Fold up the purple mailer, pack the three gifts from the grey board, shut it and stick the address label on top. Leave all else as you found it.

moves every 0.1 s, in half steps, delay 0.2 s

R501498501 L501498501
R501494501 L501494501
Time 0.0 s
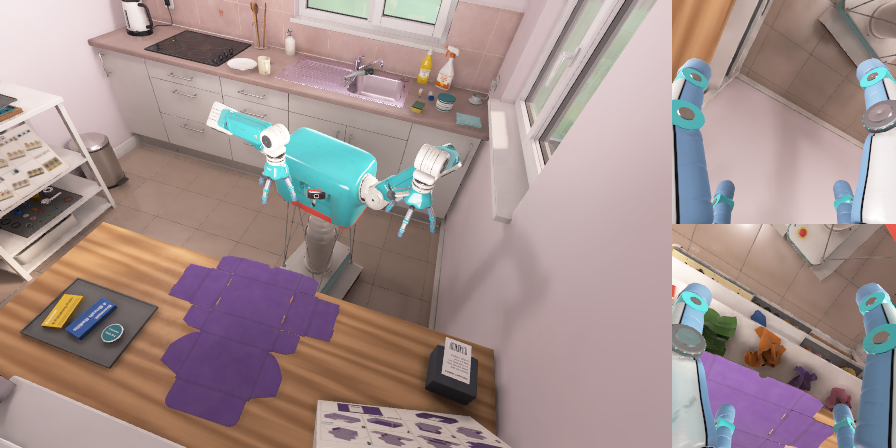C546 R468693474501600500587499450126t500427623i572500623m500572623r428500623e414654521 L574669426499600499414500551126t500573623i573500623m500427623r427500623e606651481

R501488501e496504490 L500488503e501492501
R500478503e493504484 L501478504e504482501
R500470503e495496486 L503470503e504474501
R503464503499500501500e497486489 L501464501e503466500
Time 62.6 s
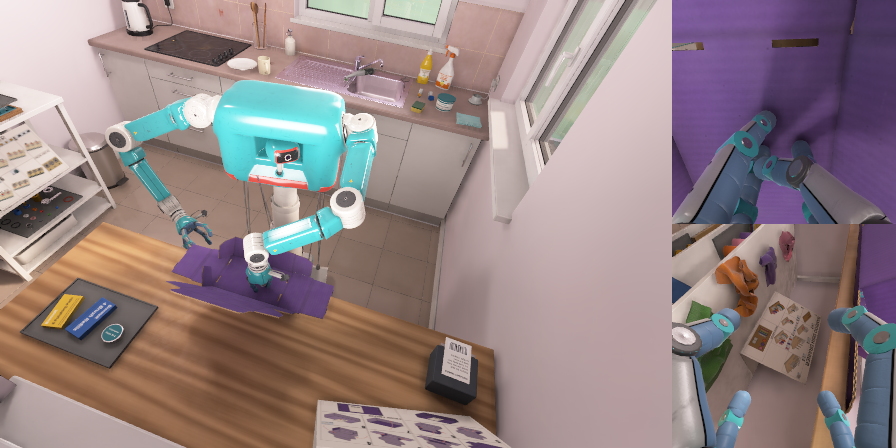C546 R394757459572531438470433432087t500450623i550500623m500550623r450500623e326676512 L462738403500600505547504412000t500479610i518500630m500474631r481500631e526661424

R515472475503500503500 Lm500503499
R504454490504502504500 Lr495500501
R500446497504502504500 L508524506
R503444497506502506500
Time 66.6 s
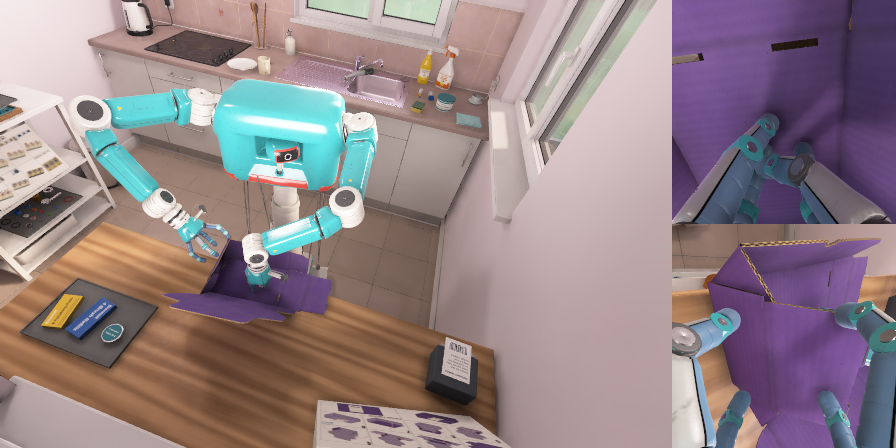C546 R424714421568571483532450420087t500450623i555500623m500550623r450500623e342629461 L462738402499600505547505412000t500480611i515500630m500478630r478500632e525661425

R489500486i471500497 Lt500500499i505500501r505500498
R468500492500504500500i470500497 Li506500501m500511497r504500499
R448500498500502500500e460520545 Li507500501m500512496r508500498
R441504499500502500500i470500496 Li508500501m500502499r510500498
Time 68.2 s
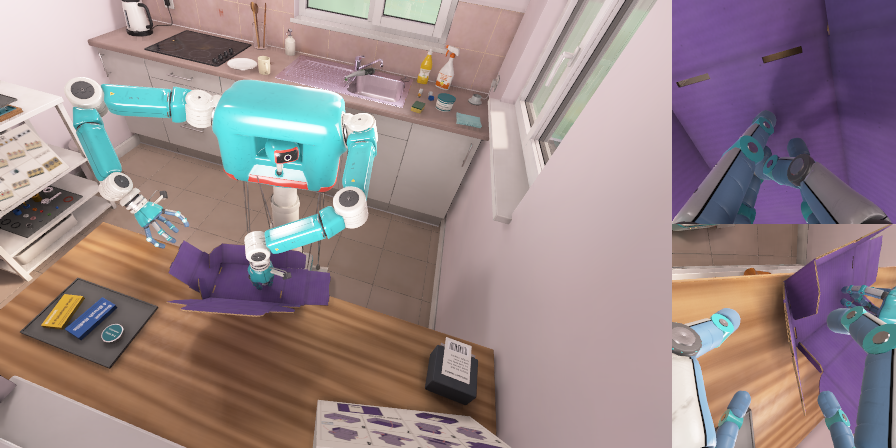C546 R390708429565574482532453418087t500450623i550500623m500550623r450500623e324630491 L465734403502600506547505412000t500479610i517500631m500476630r487500630e528660424

R567440480512502544500 L541454499500496500500t500499499m500502500
R568466481509502538500 L530468505500474503500
R577490479509502533500e591452401 L521480507500452506500r499500500e540488501
R580504476509502530500e603462403 L518490507500442508500t500499500e541492502
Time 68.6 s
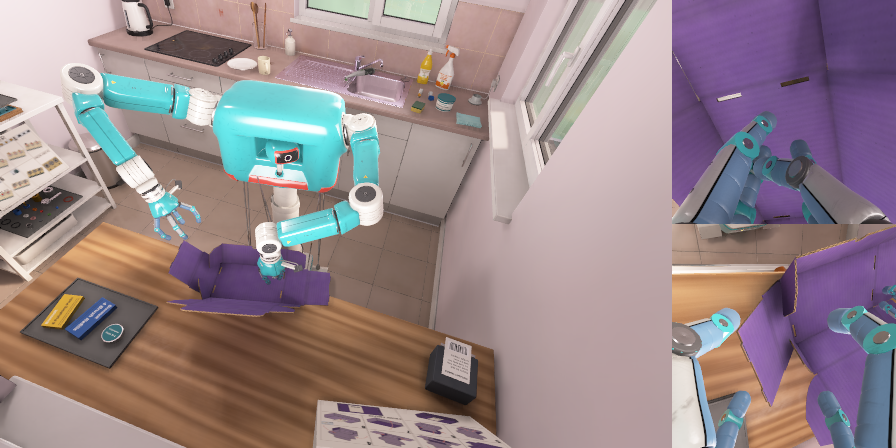C546 R403696425539591489544471415087t500450623i550500623m500550623r450500623e334615478 L473724403501600506550505414000t500479610i517500630m500475630r483500630e538653422

R580506476507500527500e606474414 L518490505500442508500t500499499
R578510480505500526500e607486424 L517488506500442508500t500499499
R572516483505500523500e606498434 L515488507500442508500
R564534483505500517500e593516443 L517488506500440508500
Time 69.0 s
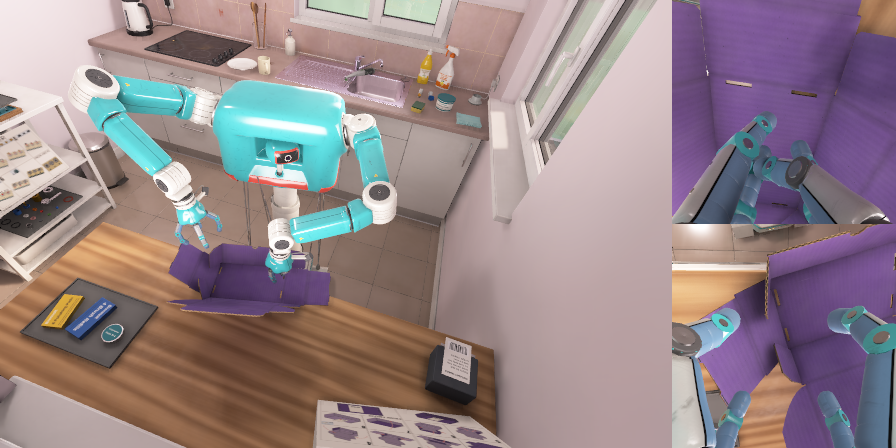C546 R420698420518598495548487413087t500450623i550500623m500550623r450500623e356606458 L477722404493600504581509442000t500479610i517500630m500475630r483500630e547651422

R553554482503500511500e579532452 L517488506498440510500t500499499m500503500
R546562484501500510500 L514490506498442510500t500499500
R544562485503500509500 L515490507500442508500t500499499
R541562488501500507500 L517488509501440510500m500503500
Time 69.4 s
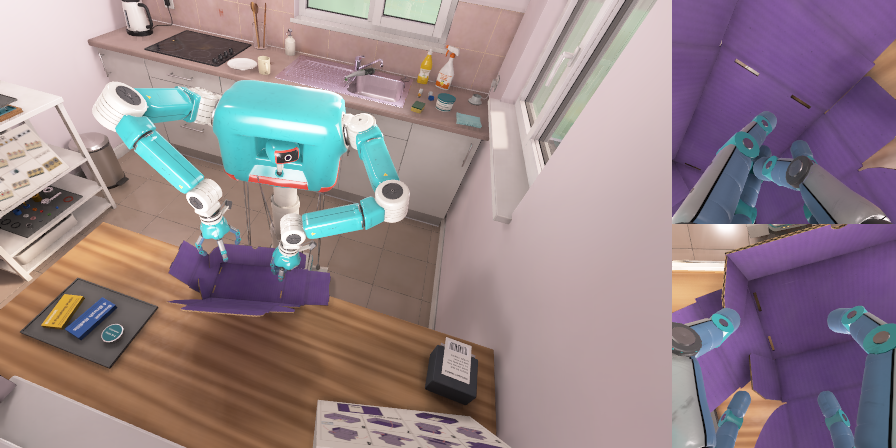C546 R433707416505600499549496413087t500450623i550500623m500550623r450500623e376609445 L480720405485599498598515484000t500479610i517500630m500475630r482500630e556650424

R534562489500500506500 L515488507500440511500
R521564493e541548482 L515490507498442510500
R511564497 L515490507500442508500t500499499m500503500
R506558500 L515488507500442508500
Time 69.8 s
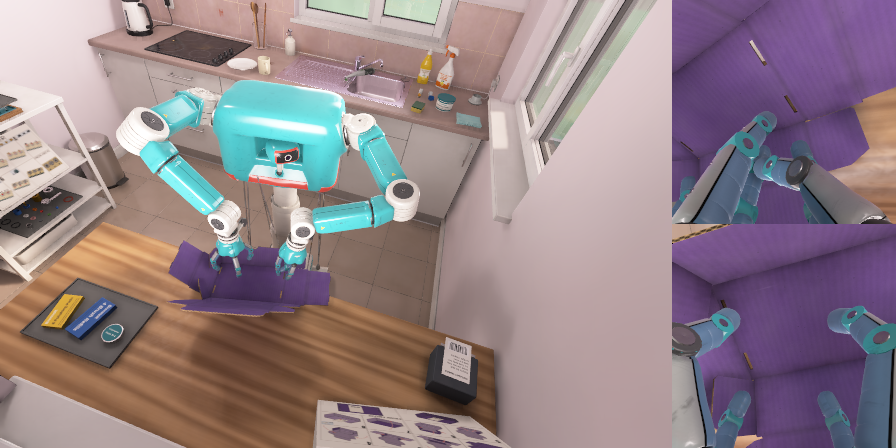C546 R441722413500600500549500413087t500450623i550500623m500550623r450500623e390620438 L484718406479597490593523528000t500479610i517500630m500475631r482500630e563651426

R503550500 L515488507498442510500t500498499m500503499
R501538501 L515488507500442511500m500503499
R501528501 L514488506501440510500
R500526500 L515490507500440508500t500499499
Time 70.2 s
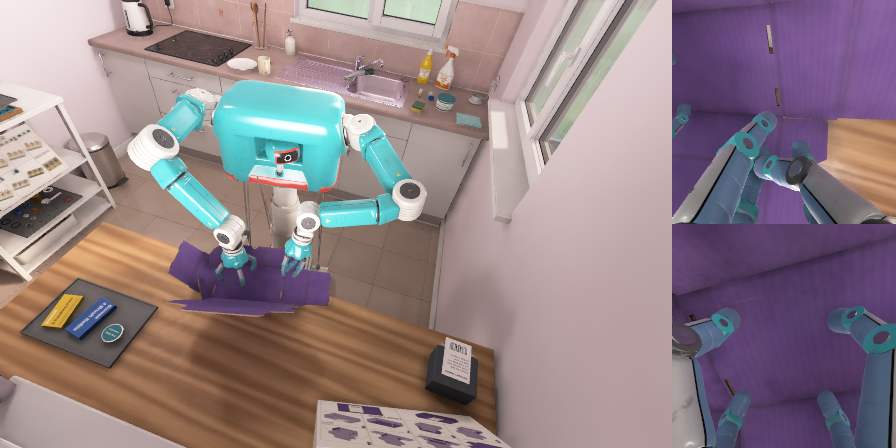C546 R443736413500600500549500413087t500450623i550500623m500550623r450500623e395632435 L488715407479595479566530569000t500479611i517500630m500475631r482500630e570653429

R499524501 L514490506498442510500e507504504
R500512503 L514490506500442511500
L514488506500444511500
L510492504500466506500
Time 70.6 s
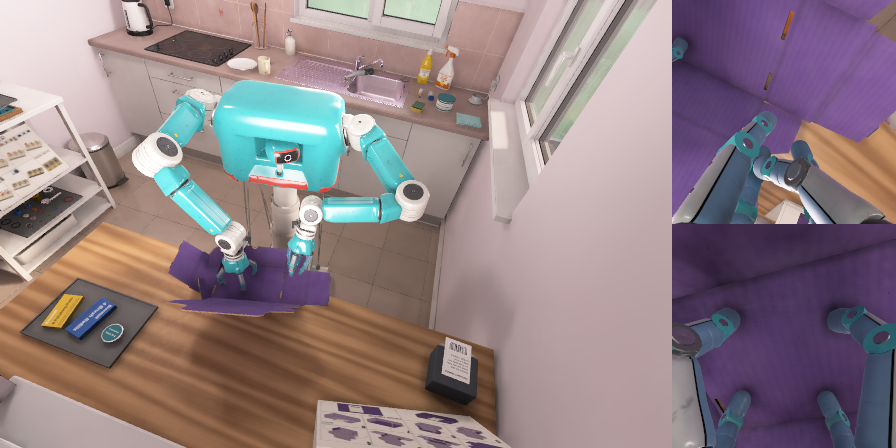C546 R443740412500600500549500413087t500450623i550500623m500550623r450500623e395636435 L491714407483594470527533590000t500479611i517500630m500474631r482500630e572655430

hold
Ri501500500
L500498503500500500500
hold
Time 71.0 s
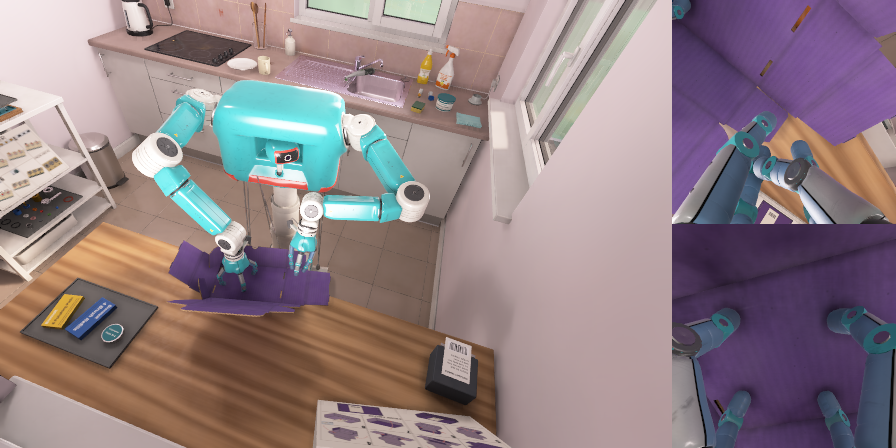C546 R443741412501600500549500413087t500450623i550500623m500550623r450500623e395636435 L492713408485594468512534593000t500479610i517500630m500474631r482500630e572656431

Lt500501500i501500500m500504499r499500500
Ri502500500 Lt500517512i515500502m500490501r485500502
Lt500548522i546500498m500459497r454500498
Lt500577515i567500484m500437483r433500484
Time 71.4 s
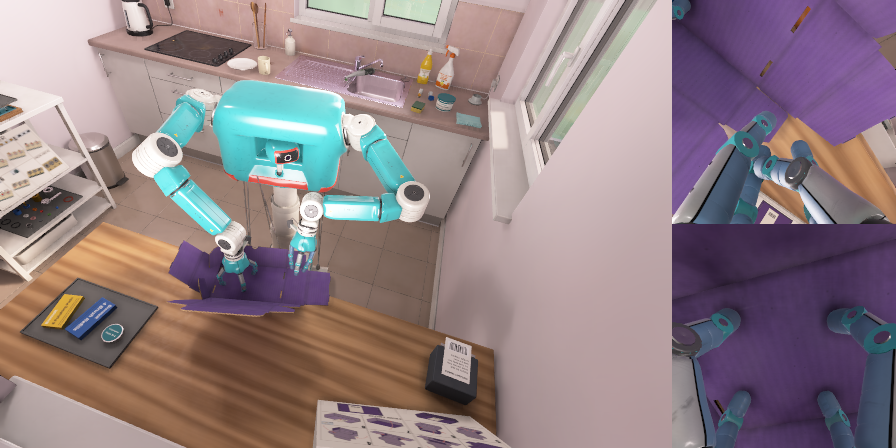C546 R443741412501600500549500413087t500450623i550500623m500550623r450500623e395636435 L492713408485594468512534593000t500480611i518500630m500475631r482500631e572656431

Lt500591490i567500471m500437470r433500471
Lt500578468i548500469m500454469r452500469
hold
hold
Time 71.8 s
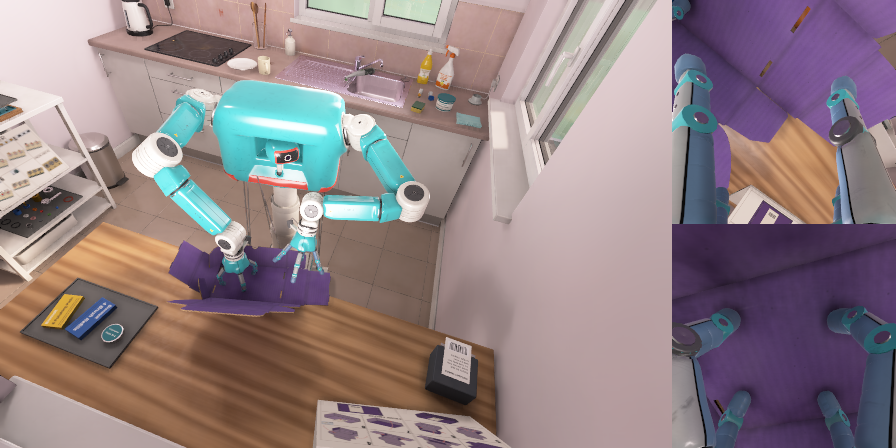C546 R443741412501600500549500413087t500450623i550500623m500550623r450500623e395636435 L492713408485594468512534593126t500570625i585500617m500412615r414500617e572656431

Lt500509491
R499502501i503500501m500499500 L500500503500498500500
R499508501 L496512510501492501500m500497497
R500514503 L493526518503484500500
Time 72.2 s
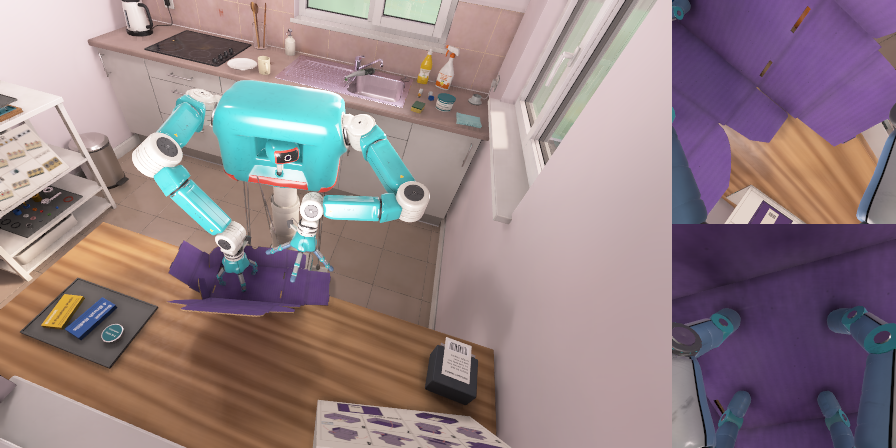C546 R443741412501600500549500413087t500450623i550500623m500550623r450500623e395636435 L492713408486594468512534593126t500604601i604500600m500397602r396500601e572656431

L491532522504480499500
L491534522506478500500
L493534521506478500500
L493534518506480500500
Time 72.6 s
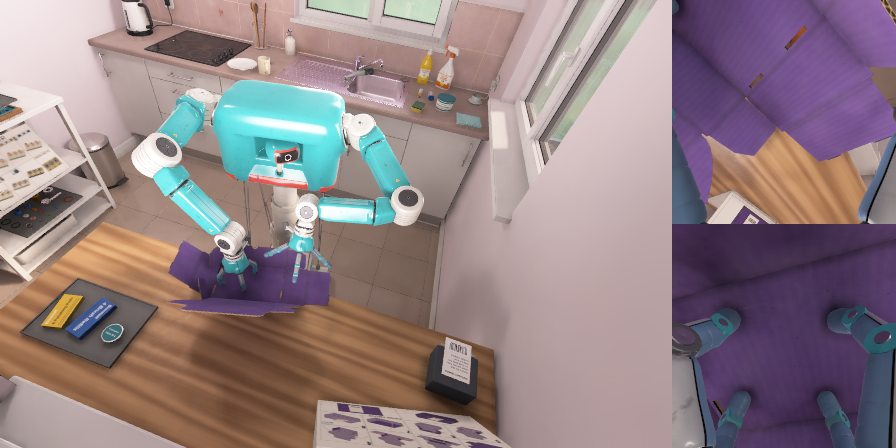C546 R443741412502600500549499413087t500450623i550500623m500550623r450500623e395636435 L491719412489594469500531595126t500604600i604500600m500396600r396500600e569660430

L494536508511488500500
L499534496518496502500
L500522477514500503500
Rr499500501 L498508463507500502500
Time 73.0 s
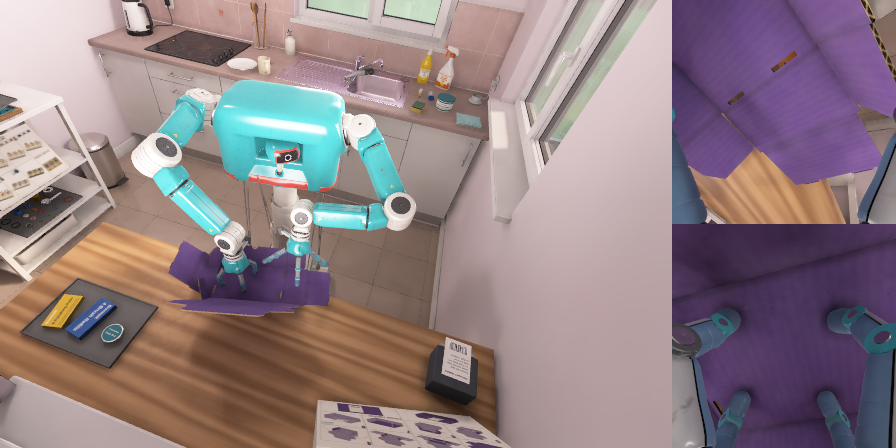C546 R443741412502600500549499413087t500450623i550500623m500550623r450500623e395636435 L490728415493597477489522597126t500605600i604500600m500396600r396500600e565668431

Ri504500501 L498504458506500500500
L499504453
R499514501 L501508452500500500500e487492493
L501514455503500500500
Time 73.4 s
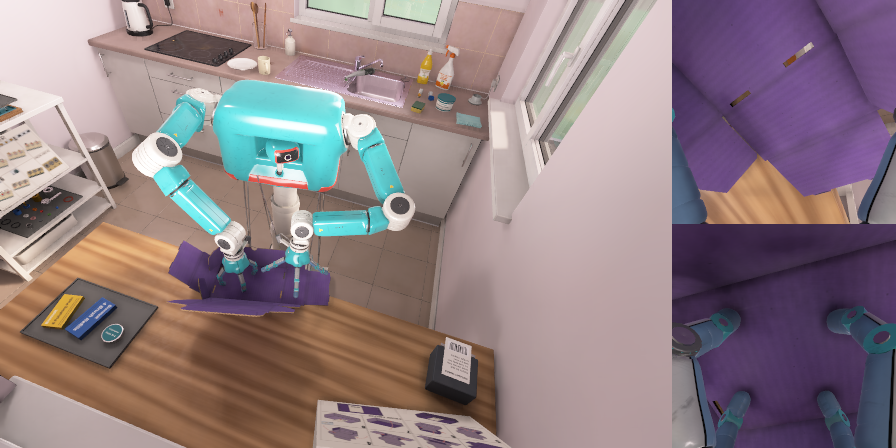C546 R443741412501600500549499413087t500450623i549500623m500550623r450500623e395636435 L489729408491598483489516598126t500605599i604500600m500396600r396500600e564667430

Ri505500501m500501500 L499522470511500500500
L497528486520502500500
L493522504518508502500
L491512520511514503500
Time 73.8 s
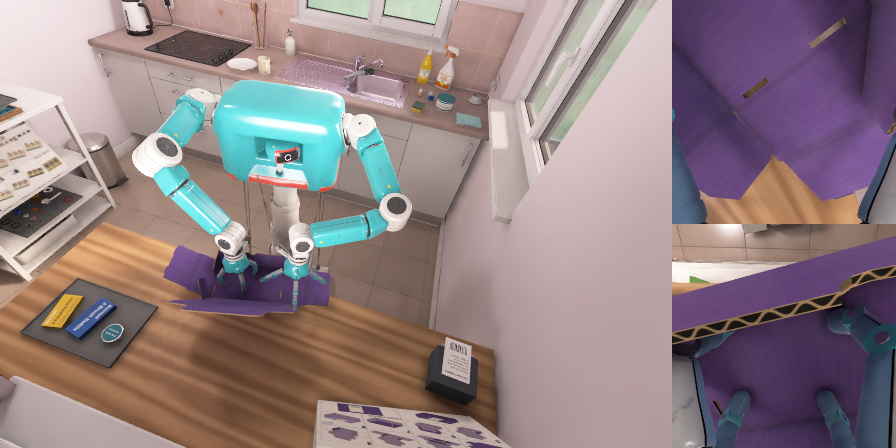C546 R443741412501600500549499413087t500450623i549500623m500550623r450500623e395636435 L489733401491599491490508599126t500605599i604500600m500396600r396500600e562667429

Ri506500501 L487500529506516503500
L483492531501514507500t500501499
L477486525501510518500
L477482514502506525500m500499499
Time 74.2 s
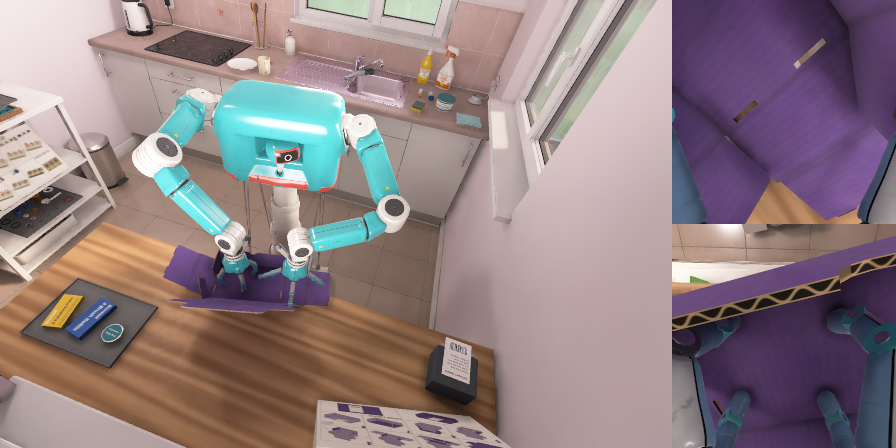C546 R443741412501600500550499413087t500450623i549500623m500550623r450500623e395636435 L487734405488599499499501600126t500605599i604500600m500395599r396500600e560668429

Rr499500500 L486486505504502518500
Ri506500501
Lm500498497
Lt500501499
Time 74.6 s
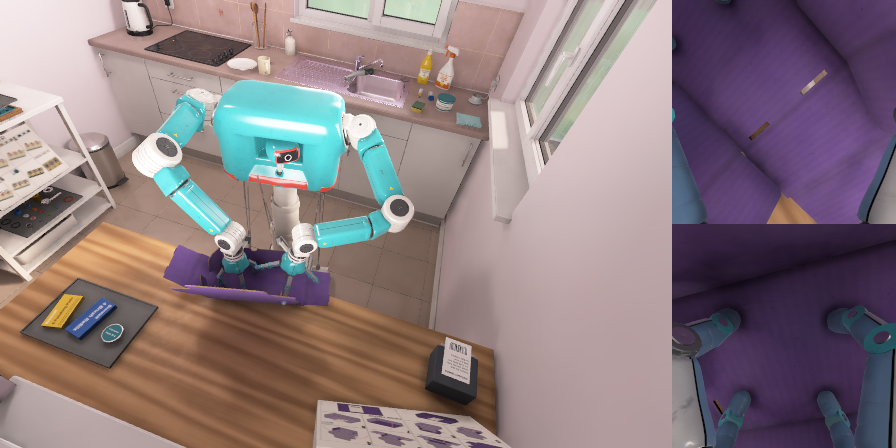C546 R443741412501600500549499413087t500450623i550500623m500550623r450500623e395636435 L483731408475597500502500600126t500604600i604500600m500396600r396500600e564670431

Lm500498497
hold
L500498497m500497496
Ri507500501 L500500497
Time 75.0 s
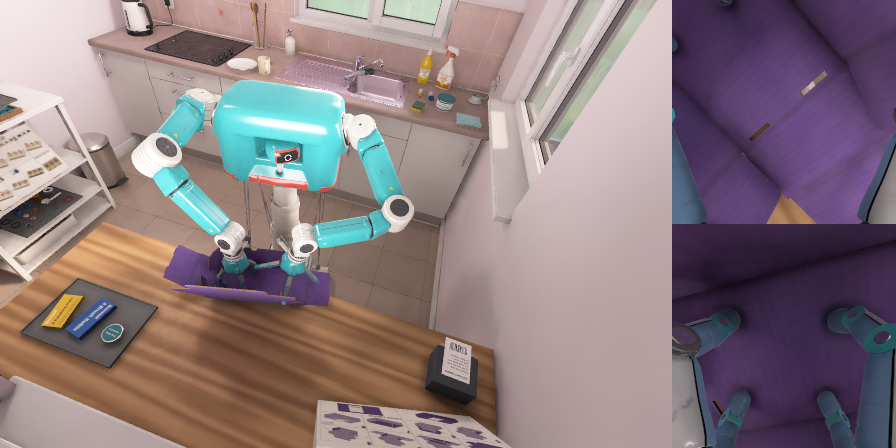C546 R443741412501600500549499413087t500450623i550500623m500550623r450500623e395636435 L483731408474597501502500600126t500604601i604500600m500396600r396500600e564670431

hold
Lm500499498
Lt500501498m500499499
hold
R497494500500494503500t500502499i498500500m500497500r504500500e508492500
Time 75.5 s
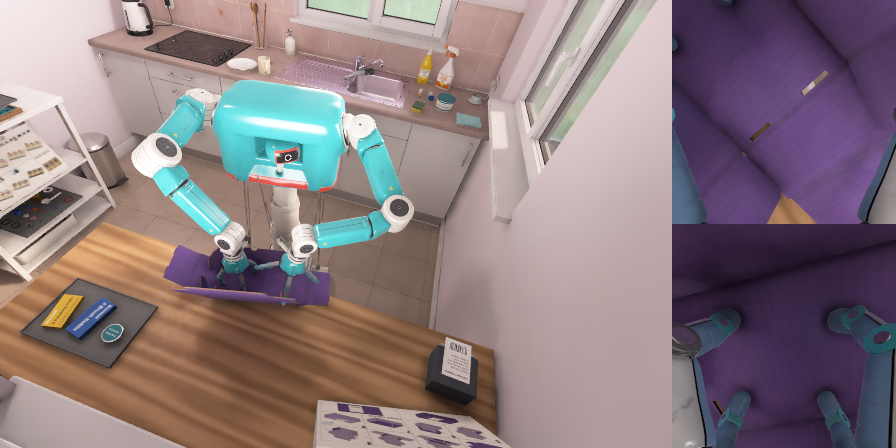C546 R443741412502600500549499413087t500450623i550500623m500550623r450500623e395636435 L483731407475597501502500600126t500605599i604500600m500396600r396500600e564670431

R494458497500482503500t500507500i490500500m500489500r511500500e497466503
R494420491500474503500t500511499i482500498m500483498r517500498e484446507 L500498500m500498497
R492406491500472503500t500515498i477500496m500478496r521500496
R479410495500476497500t500498500i504500500m500505500r495500500 Lm500499498
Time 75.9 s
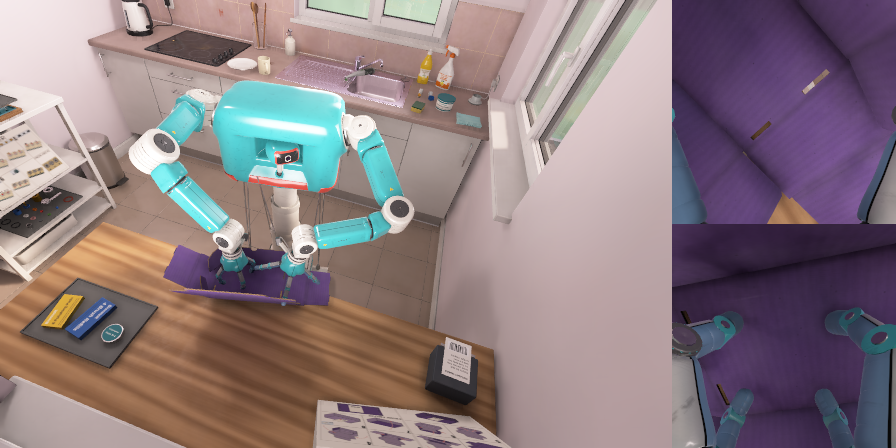C546 R442735411501600500557500418076t500454623i545500623m500544623r457500623e394633435 L483731407474597501502500600126t500604600i604500600m500396600r396500600e564670431

R462414498499486490500 Lt500502498
R446416502500494486500t500494501i511500502m500511502r489500502 Lm500498498
R441420505500498483500e409456541
R432432505500500477500t500502500i499500500m500499500r501500500e399470551 Lt500502497m500498497
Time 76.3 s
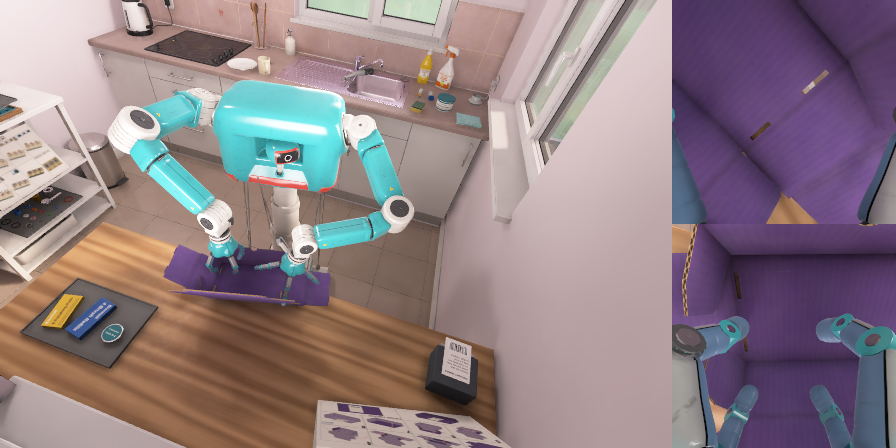C546 R436715410505600499568496427073t500456623i542500623m500542623r458500623e384621439 L483731407474597501502500600126t500605599i604500600m500396600r396500600e564670431

R418450504500500469500r501500500e377498563
R407470507499500462500t500502500i497500500m500497500r503500500e369528574
R401476507499500456500t500507499i490500499m500490499r510500499e377542583 Lm500498497
R401488507499500456500t500502500i497500500m500497500r503500500e395552585
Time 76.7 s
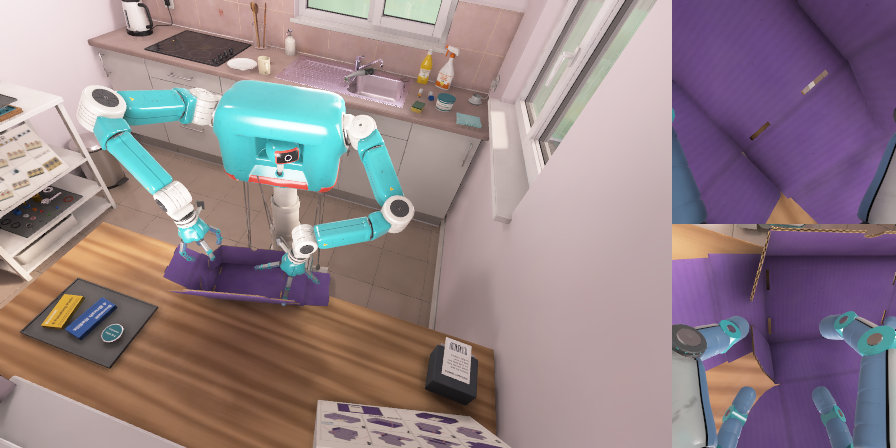C546 R419702410525597499567482428072t500457623i543500623m500543623r457500623e360615450 L483731407474597501502500600126t500605599i604500600m500396600r396500600e564670431

R402508506499500456500t500507499i490500498m500490498r510500498e417560578 Lm500497496
R405528506499500456500t500500501i501500501m500501501r499500501
R407536504498498455500i502500501m500502501r498500501
R415546504498498455500t500499501i502500501m500502501r497500501e467590541 Lm500497496
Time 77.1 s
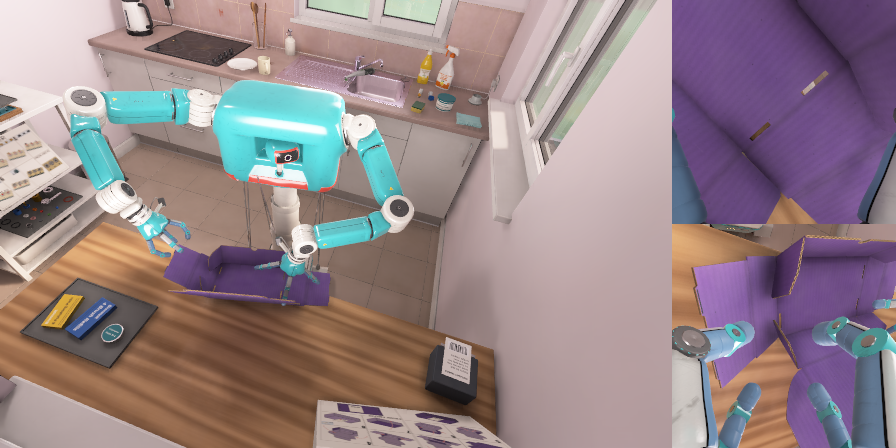C546 R398702411556583498556461427058t500463622i535500622m500535622r465500622e337626468 L483731407475597501502500600126t500605599i604500600m500395599r396500600e564670431

R426560505496500459500t500501500e481604527 Le499504501
R442574503498500466500t500503499i496500499m500496499r504500499e497614514
R456586504499498470500t500507499i490500498m500490498r510500498e514620506
R472574505499500476500t500503499i496500499m500497499r504500499e520600500 Lt500500499m500498498
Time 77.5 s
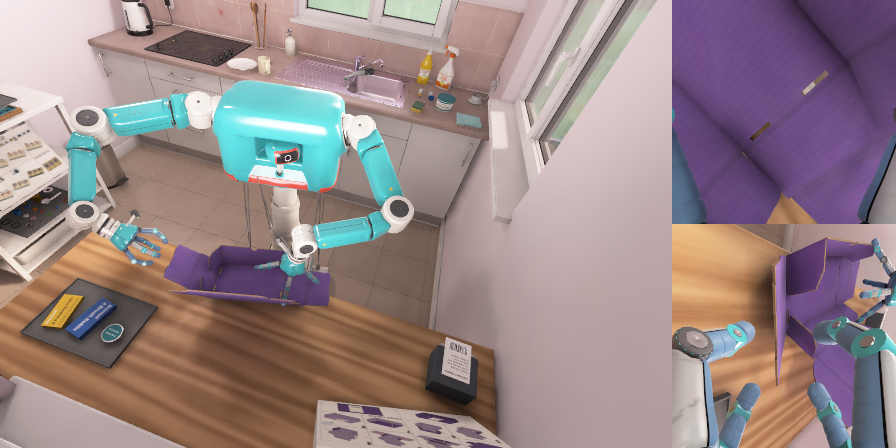C546 R379715411581559497540443428060t500463623i536500623m500536623r463500623e329652478 L482731407474597501502500600126t500605599i604500600m500396600r396500600e564670431

R487534504t500499501i502500501m500502501r498500501
Rt500497501i505500501m500505501 Lt500500499
R503498503 Lt500502498
Lm500498497
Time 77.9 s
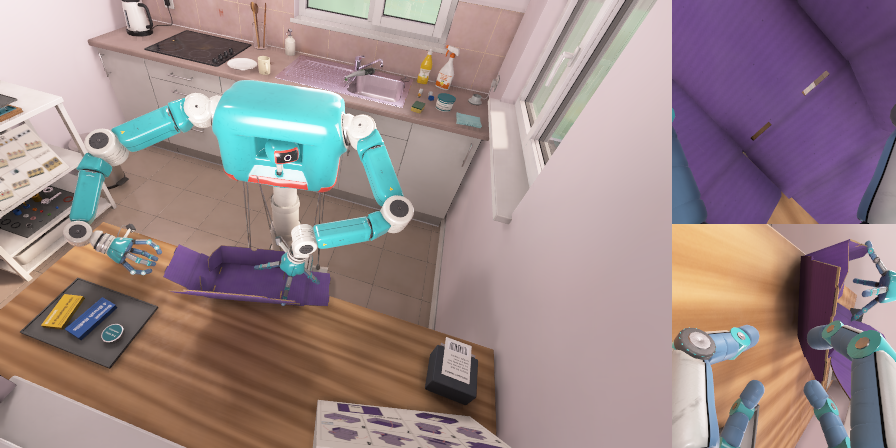C546 R375725412587550497533438428055t500465623i533500623m500533623r467500623e332664478 L483731407474597501502500600126t500604601i604500600m500396600r396500600e564670431

R506510500501500499500 Lt500502497
R518528502501500496500e513534496 Lm500498496
R530536502499500496500e516546502
R533532502499500496500e515544504
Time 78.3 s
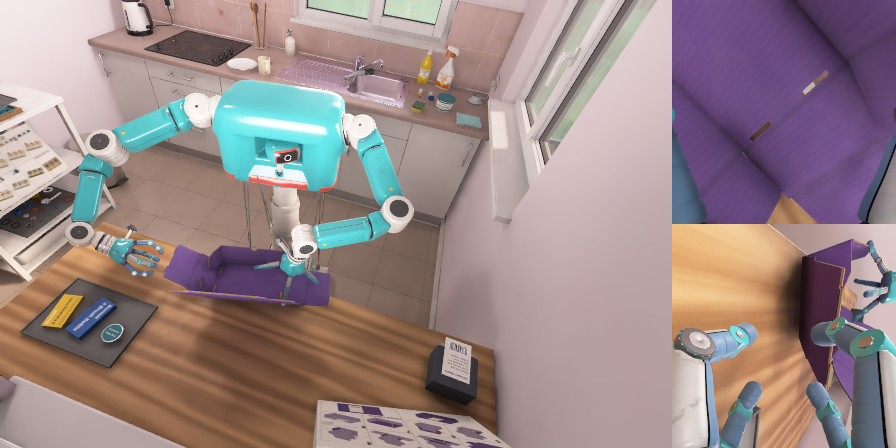C546 R377727412587549497533439428058t500464623i536500623m500536623r465500623e332665478 L483731407475597501502500600126t500605599i604500600m500396600r396500600e564670431

R535520502e513534504
R541508502e508524506 Lm500497496
R538490499501500504500t500498500i502500500m500502500r497500500e500506506 Lt500501500i492500508m500499499r508500508
R531472500501500510500e489482505 Li488500510r512500510e500494497
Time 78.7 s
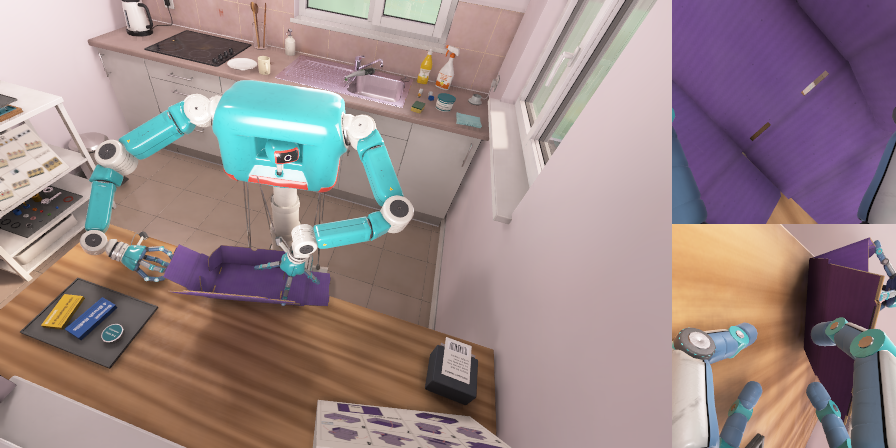C546 R384733412588547497531437428058t500464623i536500623m500536623r465500623e335674478 L483731407475597501502500600126t500605599i604500600m500396600r396500600e564670431

R523460500500500514500t500496500i504500500m500504500r496500500 L500494500
R520460500500500517500 Li492500505r507500505
R523464500500500517500t500496500i505500500m500505500r496500500 L500494503i490500507r510500507
R528466500501500516500 Li489500508r511500507
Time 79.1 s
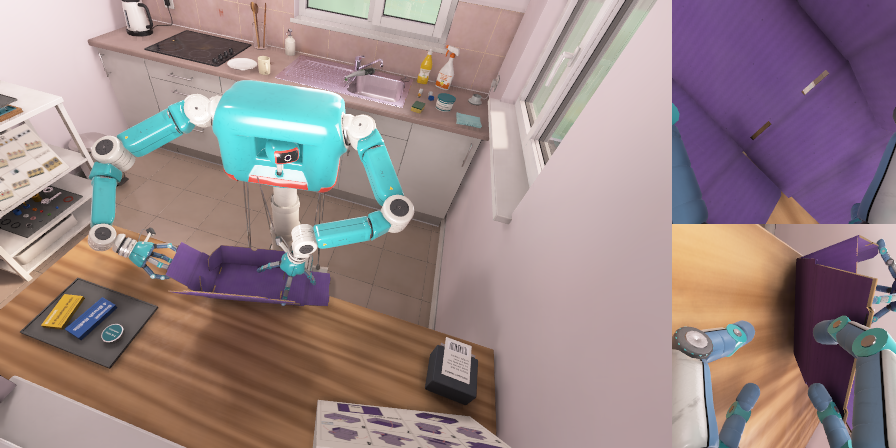C546 R391728412584554497536441428063t500461623i538500623m500538623r462500623e333672479 L483731407475597501502500600126t500605599i592500611m500396600r408500611e564669431

R531468500500500514500t500496500i505500500m500505500r495500500 L500494500i491500506
R531470500500500514500i503500500 L500494500i492500505r508500505
R533472502501500513500t500496500i504500500m500504500r496500500 Li493500504r505500503
R534476501500500508500r497500500 L500494503i494500504r505500503
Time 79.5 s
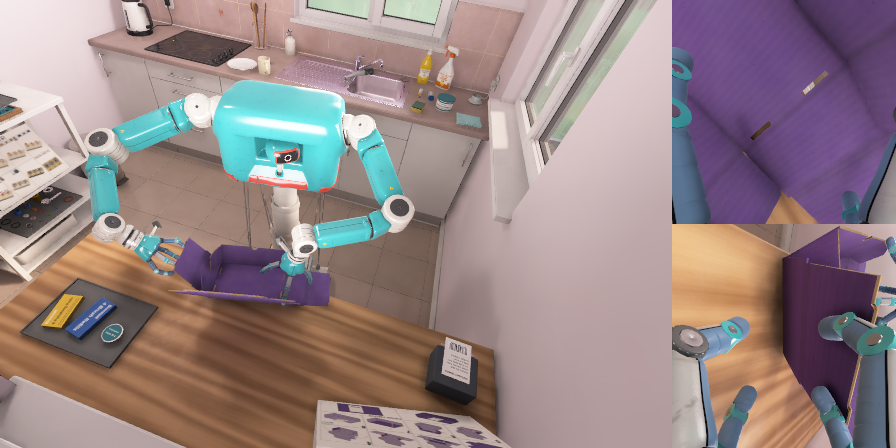C546 R397721411577564497543445428072t500457623i543500623m500543623r457500623e332664478 L483730407475597501502500600126t500605599i581500618m500396600r418500618e564669431

R537482501500500506500t500496500i504500500m500504500r496500500e506482483 Li497500501m500500501
R541484499500500506500 L500494500t500497503i491500503m500505505r508500503
R541486499500500506500t500497500i504500500m500504500r497500500 L500494500t500494507i482500505m500510510r517500506
R540488501500500506500m500504500 L500494503t500492509i476500506m500513511r524500506
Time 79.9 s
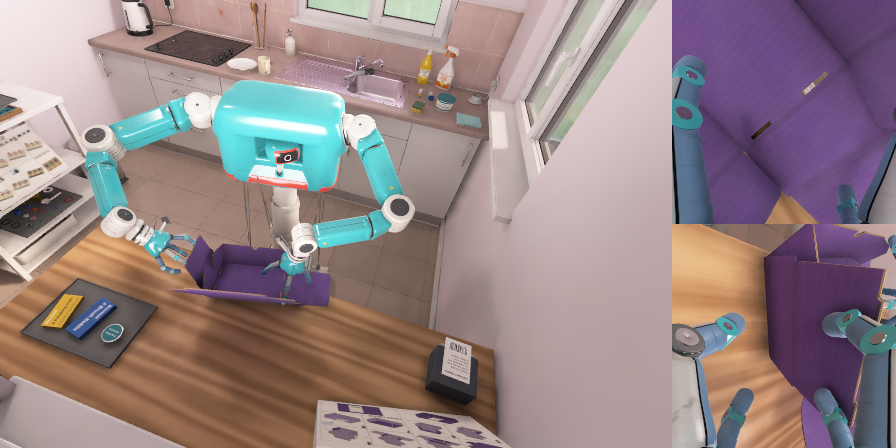C546 R404717411573569498546448428079t500453623i546500623m500546623r454500623e332659475 L483729407475597501502500600126t500605599i575500622m500398603r424500621e564669431

R540490501t500498500m500504500r498500500 L500494503t500492508i479500505m500514512r521500505
R542496501 Lt500493506m500514510r515500502
R541500499i502500500r498500500 L500496503t500494505i493500501m500513509r509500502
R541500499 Lt500495503m500513508r505500501
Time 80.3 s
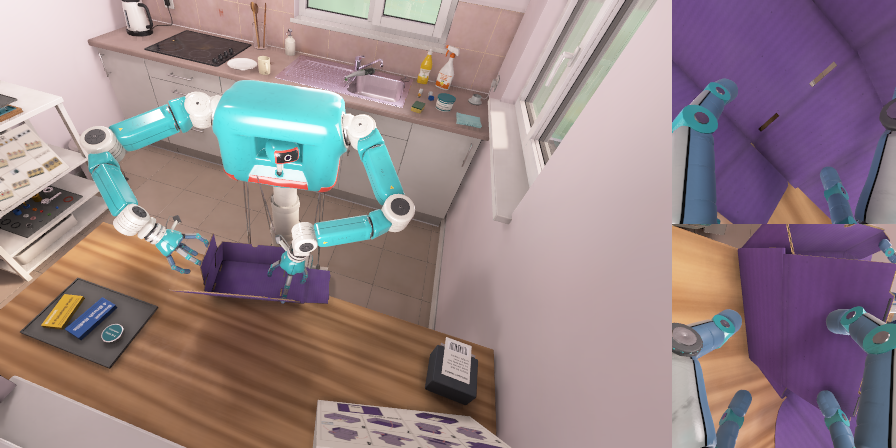C546 R413715411571571498548450428085t500451623i549500623m500549623r451500623e335658470 L483728407474597500502500600126t500595610i551500628m500407611r447500628e564668431

R534500501 Lt500496502i498500500m500512507
Lt500497501i498500499
Lt500502497i506500498m500503501r492500499
L500500506t500506495i513500497m500498498r486500497
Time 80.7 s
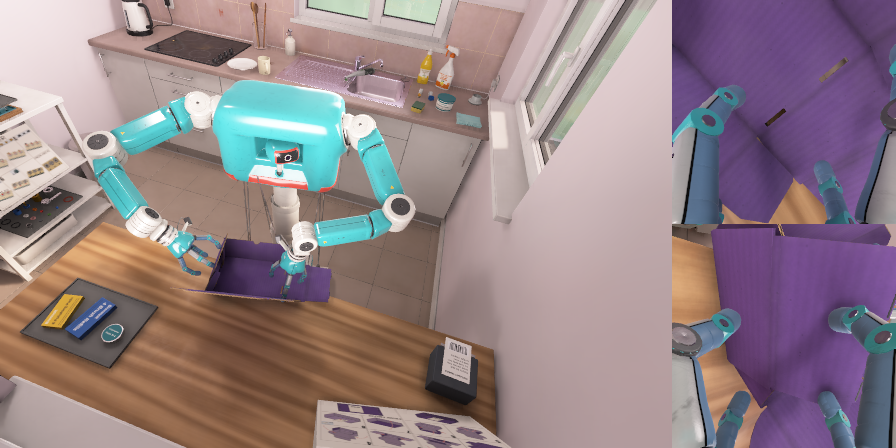C546 R421716411571570498548450428087t500450623i551500623m500550623r450500623e338659466 L483728407474597500502501600126t500589614i547500629m500413615r453500629e564668431

Lt500485509i527500495m500516509r474500494
Rm500500501 Lt500485510m500520511
Lt500485509i514500496m500524512
R501498504 Lm500523510
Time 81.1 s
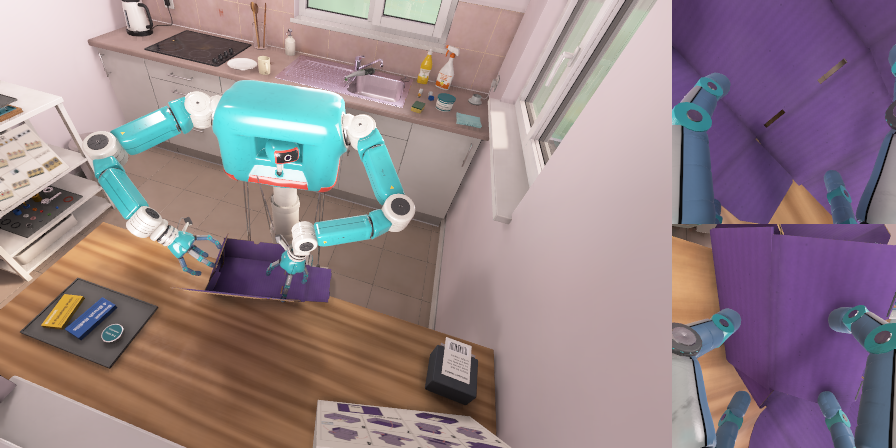C546 R421716411571570498548450428087t500450623i551500623m500550623r450500623e338659466 L483728407474597500502501600126t500583617i565500626m500412615r435500626e564668431

Rm500499500 Lm500521508
Ri499500501 Lm500518507
Ri498500501 Lm500514505
Lm500511503
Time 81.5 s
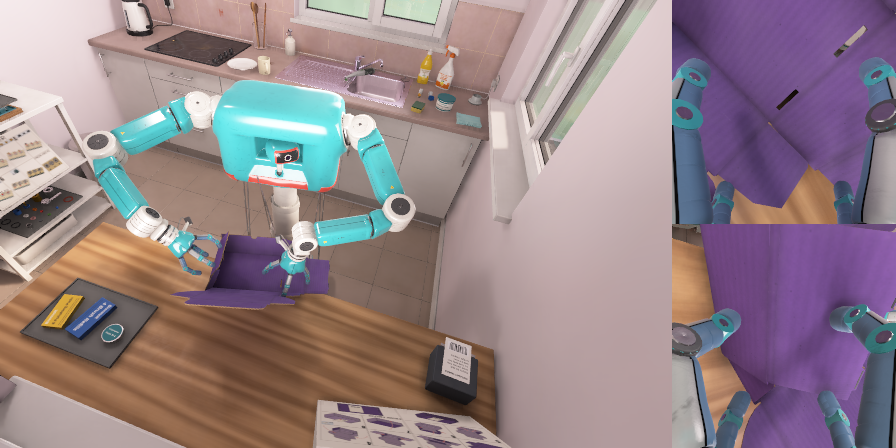C546 R421715411571570498548450428087t500450623i552500623m500550624r450500623e338659466 L483728407474597500502501600126t500574622i573500623m500428624r427500623e564668431

Lm500508502
R493496501i498500500 Lm500506501
R470496501501498501500i498500500 Lm500504501
R449496502500496500500e484490518 Lm500502500
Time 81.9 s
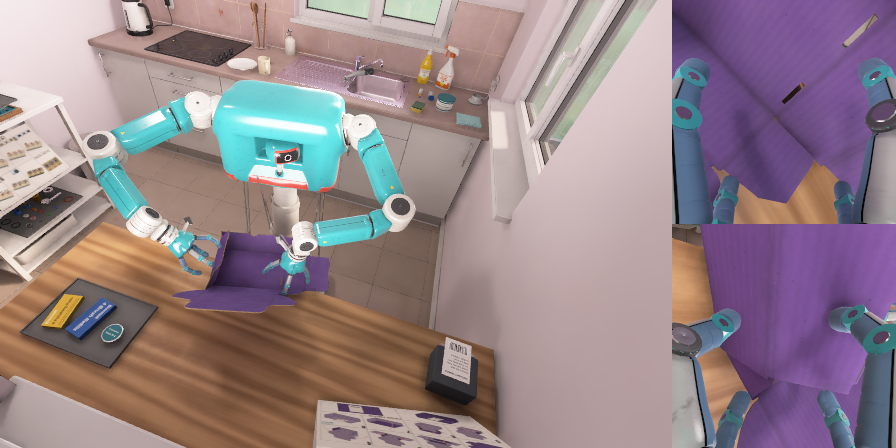C546 R420715411571570498548450428086t500450623i551500624m500550624r450500623e338659467 L483728407474597500502500600126t500573622i573500623m500434626r426500623e564668431

R443496502500496500500 Lm500501500
R443502502500496500500 Lm500499500
R445508503 Lm500498499
R445514503499500499500i501500500m500501500 Lm500497499
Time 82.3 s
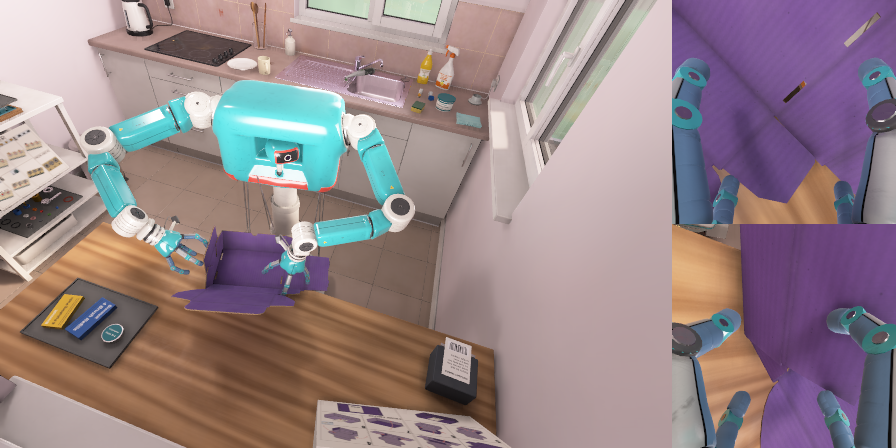C546 R410715411571571500550450429086t500450623i549500624m500550623r450500623e335658470 L482728407475597501502500600126t500573622i573500623m500433625r426500623e564668431

R446516502 Lm500496498
R448506503 Lm500496498
R448482509 Lm500496498
R446462513500502503500 Lm500496499
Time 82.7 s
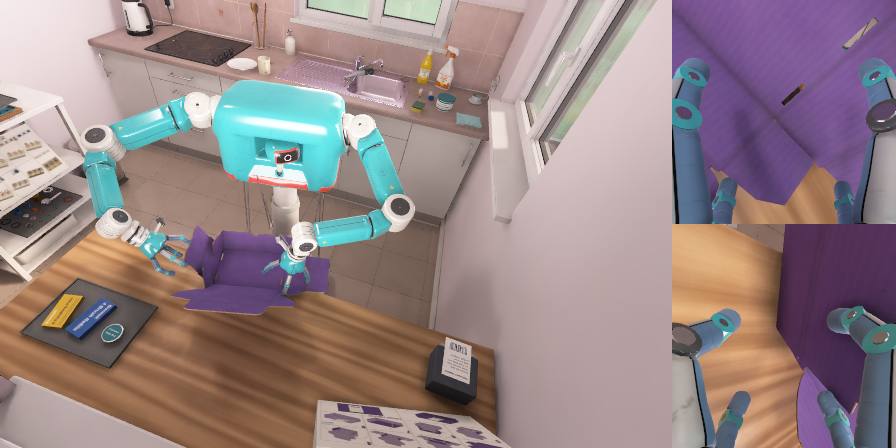C546 R398719411571570500549449429087t500450623i550500624m500550624r450500623e332659475 L482728407475597501502500600126t500573622i573500623m500430624r426500623e564668431

R446454513501502504500
R464450512500502511500e486454517
R511442509501502527500 Lm500499500
R552434508501500541500
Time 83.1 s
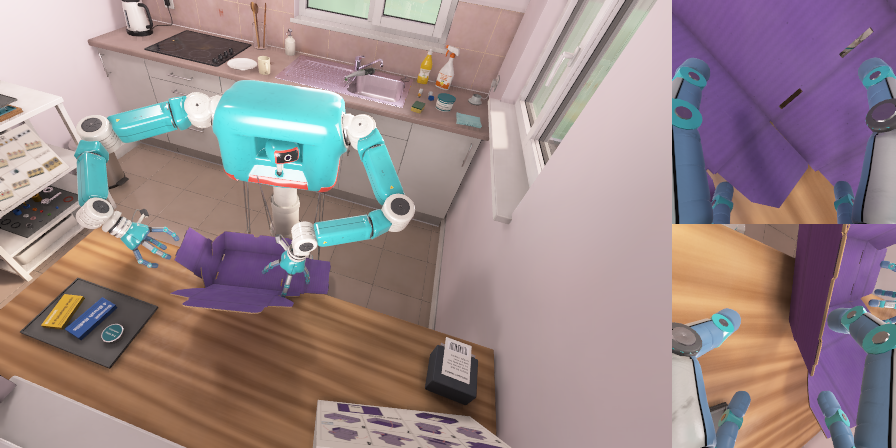C546 R386712413569572499550451429087t500450623i550500624m500550624r450500623e328655480 L482728407475597501502500600126t500574622i573500623m500426622r426500623e564668431

R568432510501500547500
R571444510501500544500 Lm500501500
R578472505501500538500
R581498503500502531500 Lm500502500
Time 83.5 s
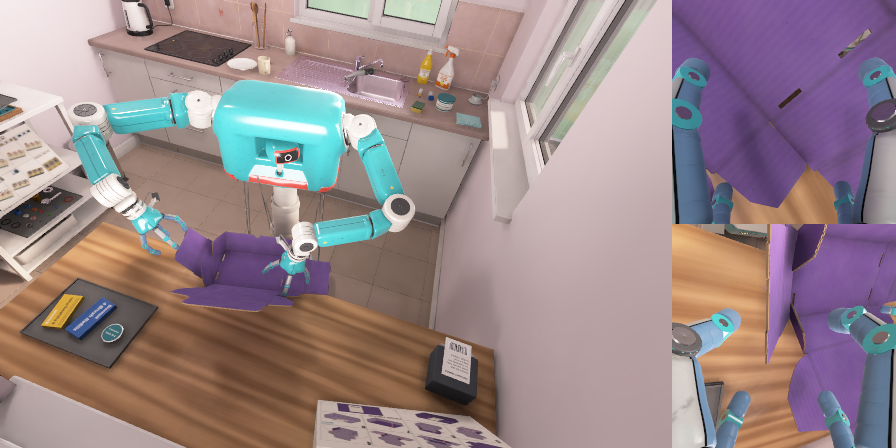C546 R397698415545589499562468429087t500450623i550500624m500550624r450500623e330642476 L483728407475597501502500600126t500574622i573500623m500425622r426500623e564668431

R582506501500502528500e565486423
R583506503501500530500e576484421
R581510503501500527500
R572522503500500523500
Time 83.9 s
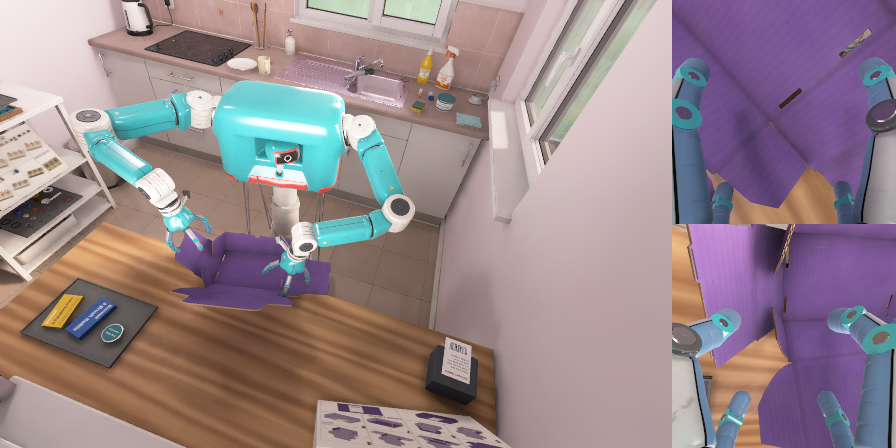C546 R414698416522598499568484428087t500450623i550500624m500550623r450500623e341637460 L482728407475597501502500600126t500574622i573500623m500426622r426500623e564668431

R559542504500500517500 Lm500501501
R551556504500500511500
R548562504500500508500
R545562504500500508500
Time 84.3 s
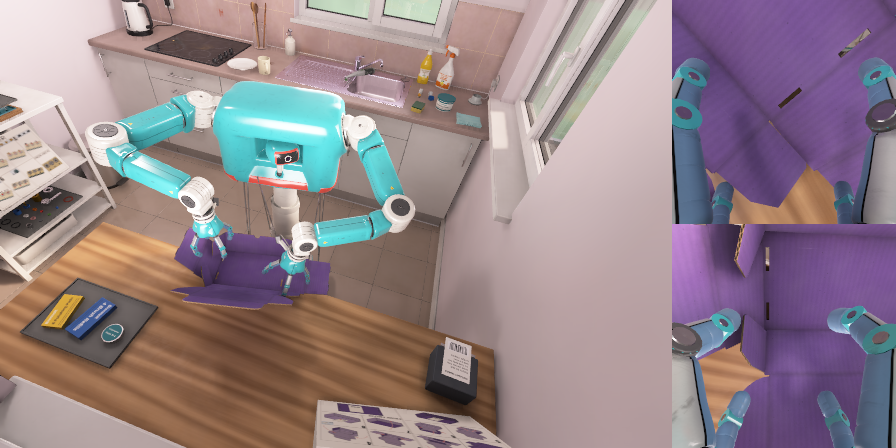C546 R430708416505600500570496428087t500450623i550500624m500550623r450500623e361640444 L483728407475597501502500600126t500574622i573500623m500426622r426500623e564668430

R538564502498500507500
R527564502499500504500 Lm500502501
R514568503
R504564501
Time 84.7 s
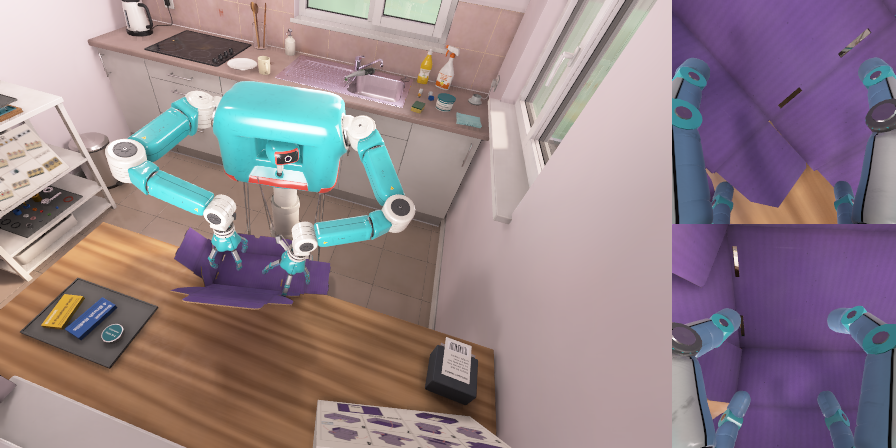C546 R438720417500600500570500428087t500450623i550500624m500550623r450500623e370646440 L483728407474597501502500600126t500574622i573500623m500426623r426500623e564668430

R501556501e514528500
R501544501e510522502
R501534501
R499528504
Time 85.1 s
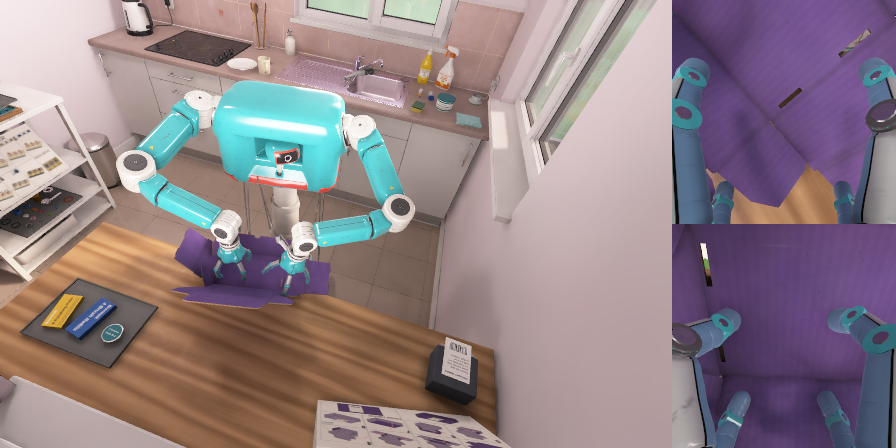C546 R439734417500600500570500428087t500450623i550500624m500550623r450500623e374655439 L483728407475597501502500600126t500574622i573500623m500427623r426500623e564668431

R499524501 Lm500501500
R501520501 L501494504
R501510501 L504486513
R500510503 L507478521t500502499i502500499m500499499r498500499
